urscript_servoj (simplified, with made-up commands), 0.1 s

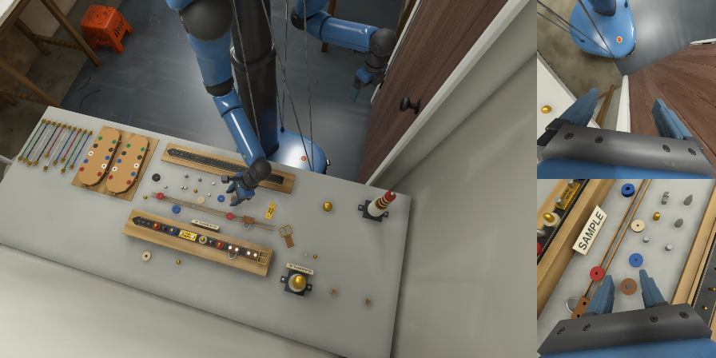R joints 10 -24 98 -35 -82 -73, 221 -369 843, -18 -54 -82, -95 33 0, 45. L joints 8 -30 142 0 -112 -8, 237 238 1025, 0 0 -100, 0 100 0, 94. Torso joints 831. Base. Camera 607 -420 1953, -30 18 -94, 59 80 -4
right: servoj([0.1731, -0.4104, 1.7069, -0.6094, -1.4323, -1.2812])
right: rq_move(134)
left: servoj([0.1458, -0.5265, 2.4826, 0.0030, -1.9562, -0.1454])
left: rq_move(0)
set_torso([0.831])
set_base([0.000, 0.000, 0.0000])

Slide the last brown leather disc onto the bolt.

right: servoj([0.1726, -0.4073, 1.6962, -0.6105, -1.4266, -1.2773])
left: servoj([0.1445, -0.5259, 2.4824, 0.0024, -1.9566, -0.1443])
set_base([0.000, 0.000, -0.0001])
